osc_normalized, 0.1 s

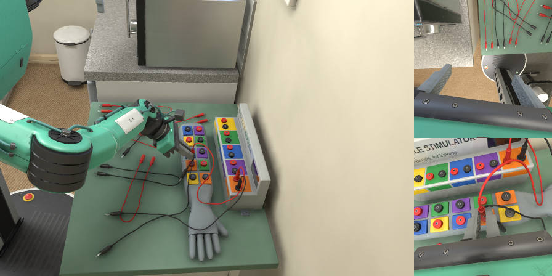R 656 4 116, 69 17 -71, 23 -97 -1, 11. L 321 329 411, 0 0 -100, 0 -100 0, 110. Camera 731 -821 931, -2 74 -67, 99 12 10

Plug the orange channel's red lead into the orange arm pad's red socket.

[0.000, 0.002, -0.019, 0.000, 0.000, 0.000, 1.00, 0.000, 0.000, 0.000, 0.000, 0.000, 0.000, -1.00]
